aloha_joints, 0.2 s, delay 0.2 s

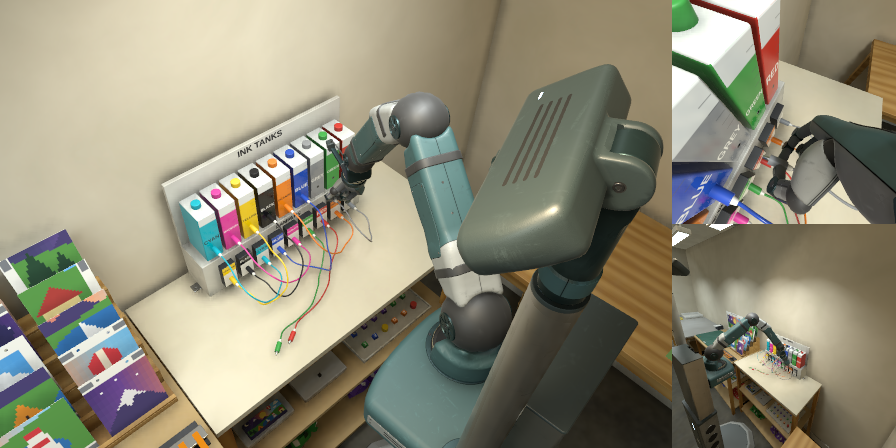R joints 26 45 100 17 85, 602 -230 150, 45 45 -77, -12 -83 -55, 2, tips 19 33 107, 21 55 109, 6 45 63. Torso joints 788. Base. Camera -110 531 1197, 46 -50 -74, -73 -68 1
[0.460, 0.783, 1.738, 0.297, 1.483, 0.02, 0.019, 0.033, 0.107, 0.021, 0.055, 0.109, 0.006, 0.045, 0.063, 0.788, 0.000, 0.000, 0.000]

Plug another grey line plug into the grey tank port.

[0.441, 0.851, 1.596, 0.387, 1.495, 0.00, 0.020, 0.037, 0.105, 0.021, 0.046, 0.104, 0.006, 0.045, 0.063, 0.788, 0.000, 0.000, 0.001]
